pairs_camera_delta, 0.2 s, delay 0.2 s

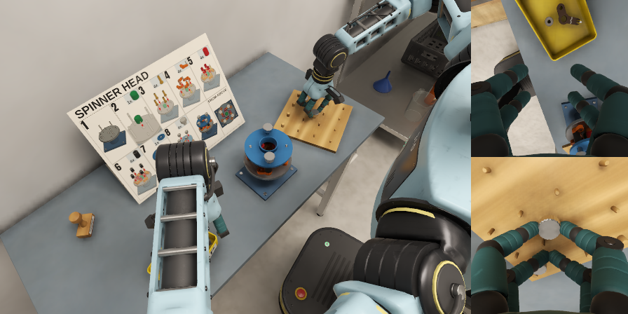R 244 -158 936, 0 51 86, -83 48 -28, 19, tips 19 -17 131, 19 17 131, -19 5 126, -19 -6 127. L -62 135 595, 5 56 83, -50 -70 50, 46, tips 19 31 131, 19 -31 131, -19 -32 131, -19 31 131. Base. Camera 739, -5 -56 -82

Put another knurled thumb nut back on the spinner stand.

R: position x=-32 y=-7 z=-59 rotation rx=-1.1 ry=-11.6 rz=-17.0 grip=-15 thumb thumb_x=+0 thumb_y=+14 thumb_z=-5 index index_x=+0 index_y=-23 index_z=-11 middle middle_x=+0 middle_y=-9 middle_z=-5 ring ring_x=+0 ring_y=+8 ring_z=-5 | L: position x=+0 y=+0 z=+0 grip=-1 thumb thumb_x=+0 thumb_y=+0 thumb_z=+0 index index_x=+0 index_y=+0 index_z=+0 middle middle_x=+0 middle_y=+0 middle_z=+0 ring ring_x=+0 ring_y=+0 ring_z=+0 | base forward=+0 left=+0 turn_left=+0.0
